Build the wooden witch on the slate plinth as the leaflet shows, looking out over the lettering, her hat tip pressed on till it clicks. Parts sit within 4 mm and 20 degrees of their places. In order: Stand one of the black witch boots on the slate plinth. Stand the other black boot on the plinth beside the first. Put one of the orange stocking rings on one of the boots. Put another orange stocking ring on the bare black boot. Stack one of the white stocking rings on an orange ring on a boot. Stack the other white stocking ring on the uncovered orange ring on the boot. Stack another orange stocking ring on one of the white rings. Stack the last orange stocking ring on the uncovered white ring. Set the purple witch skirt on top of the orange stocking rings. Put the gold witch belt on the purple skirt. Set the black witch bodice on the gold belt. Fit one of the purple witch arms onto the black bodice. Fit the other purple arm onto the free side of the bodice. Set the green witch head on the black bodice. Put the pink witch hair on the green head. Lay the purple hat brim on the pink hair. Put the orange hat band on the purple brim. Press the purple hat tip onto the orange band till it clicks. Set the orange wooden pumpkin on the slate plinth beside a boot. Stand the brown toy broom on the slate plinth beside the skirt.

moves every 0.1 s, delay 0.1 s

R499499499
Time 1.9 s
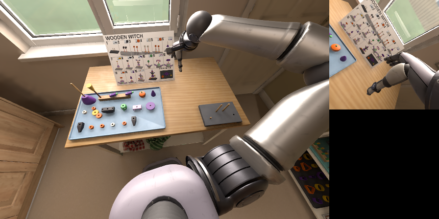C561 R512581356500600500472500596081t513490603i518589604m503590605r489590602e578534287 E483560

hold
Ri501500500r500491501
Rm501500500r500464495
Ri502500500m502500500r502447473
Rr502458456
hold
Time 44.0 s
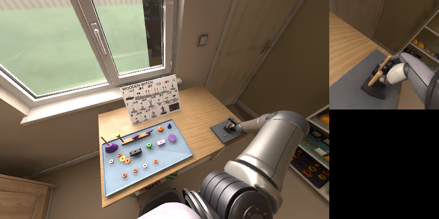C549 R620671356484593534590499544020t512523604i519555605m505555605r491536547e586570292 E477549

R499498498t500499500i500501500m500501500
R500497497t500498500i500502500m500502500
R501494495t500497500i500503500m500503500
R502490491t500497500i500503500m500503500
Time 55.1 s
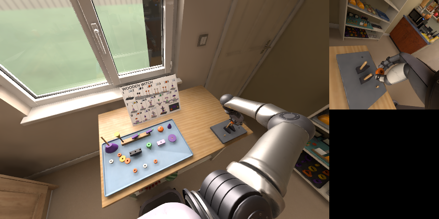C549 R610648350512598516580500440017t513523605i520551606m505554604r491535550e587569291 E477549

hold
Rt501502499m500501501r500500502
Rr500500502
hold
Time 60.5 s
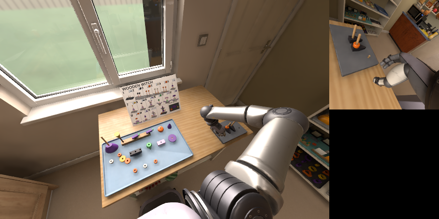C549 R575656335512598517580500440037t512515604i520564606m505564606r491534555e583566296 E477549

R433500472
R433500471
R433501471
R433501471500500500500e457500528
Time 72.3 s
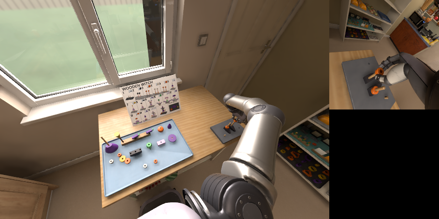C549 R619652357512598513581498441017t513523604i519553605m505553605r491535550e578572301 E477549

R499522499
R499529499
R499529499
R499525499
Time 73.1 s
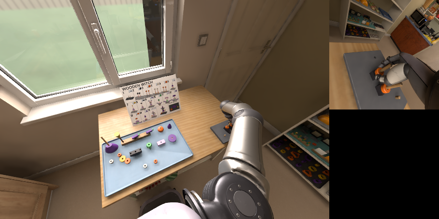C549 R619666357512598513581498441017t512523604i520553605m505553605r491535550e572583305 E477549

hold
hold
Rt500503499i500497499
R499497499t500501500i500499500m500499500
Rt500499500i500501500m500501500
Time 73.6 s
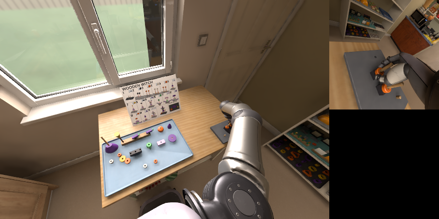C549 R619667357512598513581498441018t512523604i520553605m505553606r491535550e572583305 E477549

R499496499t500498500i500502500m500502500
R499492498t500497500i500504500m500504500
R498486497t500496500i500505500m500505500
R497472495t500494500i500509500m500509500r500500502
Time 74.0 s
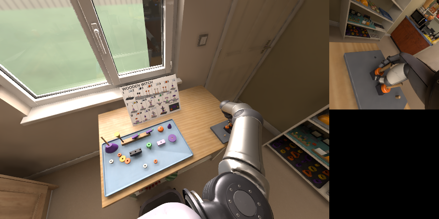C549 R619665357512598513581498441023t512521604i520556606m505556606r491535550e573581305 E477549

R493460493t501495500r500499504
R484454489500499500500
R472457485500498500500m500501500r500500503
R456470479500496500500
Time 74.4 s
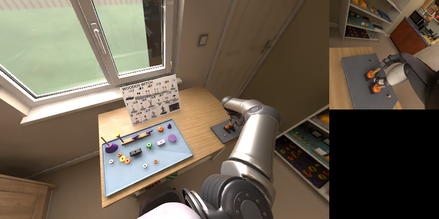C549 R616653354512598513581498441036t513515604i520564606m505564606r491534554e582570297 E477549

R443484476501494500500
R435494473501493500500
R432499471501493500500
R431501470500493500500
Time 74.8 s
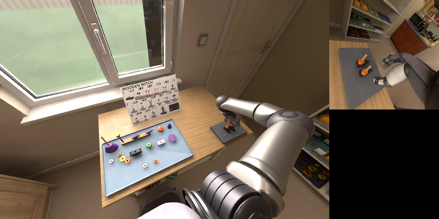C549 R598647347512598515585498447036t513515604i520564606m505564606r491534555e589569289 E477549

R432503470500493500500
R432503470500493500500
R432504470500493501500
R432505470500494501500
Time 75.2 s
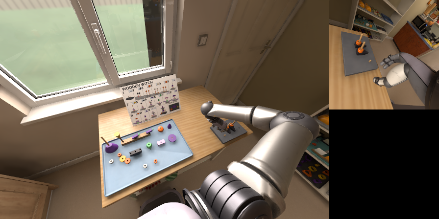C549 R575648337511598517589498454036t513515604i520564606m505564606r491534555e586565292 E477549

R432506470500494501500
R431506470499494501500
R431507470499493501500e455493535
R431508470499493501500e449497535
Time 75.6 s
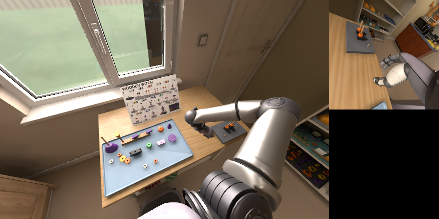C549 R553650328509598518592499460036t513515604i520564606m505564606r491534555e574560303 E477549

R431508470499493501500e444502533
R430509469499493501500e439505531
R430509468500493501500e436509527
R431509467500493501500
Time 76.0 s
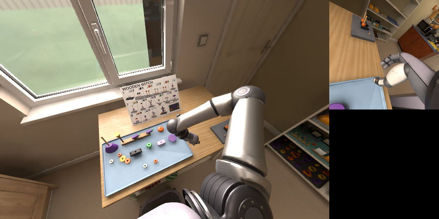C549 R530653318508598519595498468036t513515604i520564606m505564606r491534555e554561313 E477549

R432510467500494501500
R432510468499494501500
R432510468499494501500
R432510468500493501500
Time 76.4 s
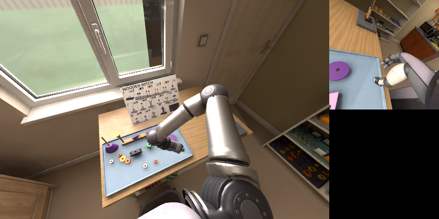C549 R508656308506598520597499475036t513515604i520564606m505564606r491534555e531567318 E477549

R433510468500493501500
R434511469500493501500
R436512470500493501500
R443515473500494501500
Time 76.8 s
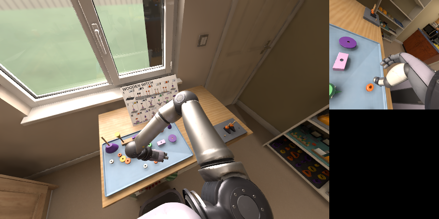C549 R486660298504598521599499483036t513515604i520564606m505564606r491534555e509574315 E477549

R453518477500495500500
R468520485
R483519492
R493514497
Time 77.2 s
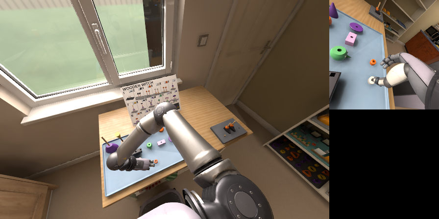C549 R471666292504598521599499488036t513515604i520564606m505564606r491534555e497581309 E477549

hold
R500502499500500501500
hold
hold
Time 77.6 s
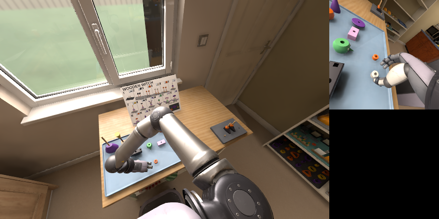C549 R470669291503598521599499489036t513515604i520564606m505564606r491534555e496582308 E477549

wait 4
R500500500
hold
hold
R500509500
R500517501
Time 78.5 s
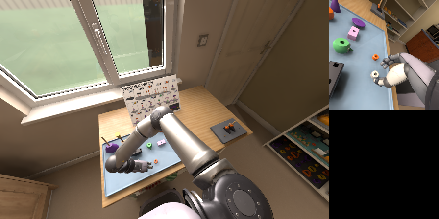C549 R470669291503598521599500489036t513515604i520564606m505564606r491534555e496582308 E477549

R500521501
R500519500
R500512500
hold
